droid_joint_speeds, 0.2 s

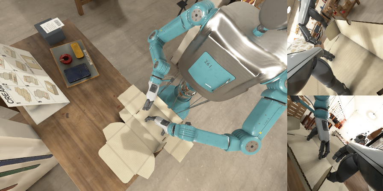R joints 16 30 -32 126 13 -62 23, 460 -113 71, 31 14 -94, 85 39 34, 46, tips 14 16 124, 21 77 125, 4 77 125. L joints 59 23 -71 85 68 -51 -40, 502 9 14, 25 0 -97, -5 100 -1, 96, tips 15 13 122, 21 -107 124, 4 -107 125. Torso joints 361. Base. Camera 722 -53 822, -35 -14 -93, -71 69 16

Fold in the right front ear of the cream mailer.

[-0.12, -0.44, -0.17, 0.08, -0.73, -0.36, 0.25, 0.54, 0.000, 0.000, 0.000, 0.000, 0.000, 0.000, 0.000, 0.000, 0.000, 0.00, 0.00, 0.00, 0.00, 0.00, 0.00, 0.00, 0.06, 0.000, 0.000, 0.000, 0.000, 0.000, 0.000, 0.000, 0.000, 0.000, 0.000, 0.000, 0.000, 0.00]
